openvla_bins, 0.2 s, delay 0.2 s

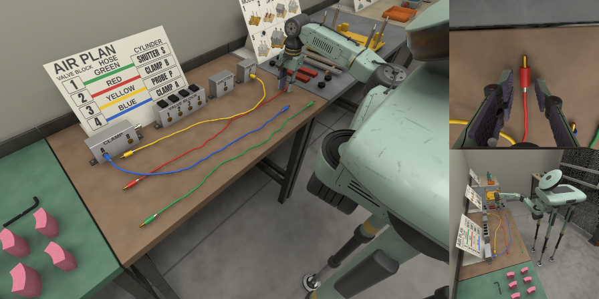R 265 -275 1026, 3 67 74, 65 55 -52, 30. Base. Camera 608, -2 -67 -74

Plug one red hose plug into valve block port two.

128 128 128 128 128 128 64 128 128 128
